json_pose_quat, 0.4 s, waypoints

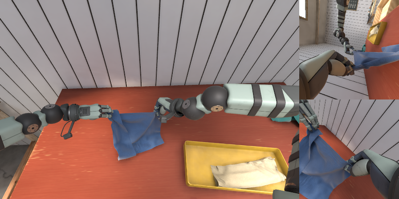R 470 -51 1029, -1 35 -94, 96 25 9, 0, tips 12 38 103, 19 43 106, 3 38 106, -11 38 102. L 472 144 1033, 40 -61 -68, 24 79 -57, 0, tips 9 -40 102, 18 -39 104, 2 -43 106, -10 -38 102. Base. Head -3 50. Camera 131 -3 1530, 64 -3 -77, -5 -100 0
{"right": {"position": [0.470, -0.051, 1.029], "rotation": [0.111, -0.594, -0.784, -0.141], "gripper": 0.000, "thumb": [0.012, 0.038, 0.103], "index": [0.019, 0.043, 0.106], "middle": [0.003, 0.038, 0.106], "ring": [-0.011, 0.038, 0.102]}, "left": {"position": [0.472, 0.144, 1.033], "rotation": [0.234, 0.051, 0.916, -0.322], "gripper": 0.000, "thumb": [0.009, -0.040, 0.102], "index": [0.018, -0.039, 0.104], "middle": [0.002, -0.043, 0.106], "ring": [-0.010, -0.038, 0.102]}, "base": [0.000, 0.000, 0.000], "head": [-0.051, 0.872]}

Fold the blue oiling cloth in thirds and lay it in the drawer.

{"right": {"position": [0.503, -0.051, 0.986], "rotation": [0.106, -0.598, -0.784, -0.125], "thumb": [0.019, 0.071, 0.080], "index": [0.014, 0.018, 0.092], "middle": [0.005, 0.026, 0.097]}, "left": {"position": [0.505, 0.144, 0.990], "rotation": [0.206, 0.026, 0.932, -0.299], "thumb": [0.019, -0.073, 0.080], "index": [0.014, -0.017, 0.090], "middle": [0.005, -0.028, 0.098]}}
